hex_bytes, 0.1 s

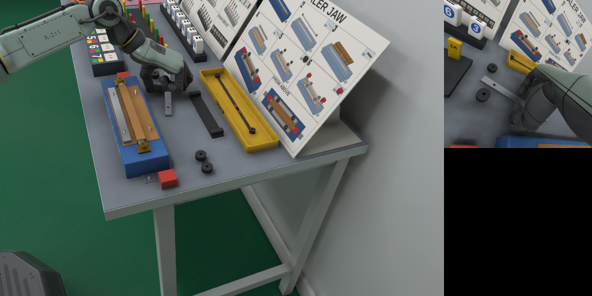R -103 559 807, 5 100 0, 99 -5 9, 12, tips 23 35 129, 24 78 130, 8 53 89, -13 48 80. Base. Camera 1361, 5 68 73, 100 -7 0

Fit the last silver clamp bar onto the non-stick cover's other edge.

8017FE818800800800E60800800800800800800800800800800800800800800800
